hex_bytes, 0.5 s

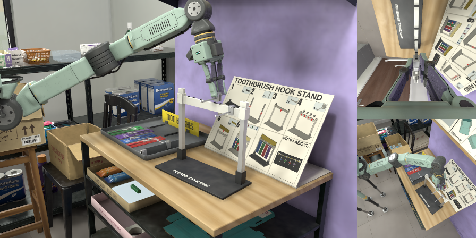R 114 231 1048, 22 95 -22, 72 -1 69, 14. Base. Camera 1350, 0 29 96, 100 0 0

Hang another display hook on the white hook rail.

8397FC8C8800800800FF3800800800
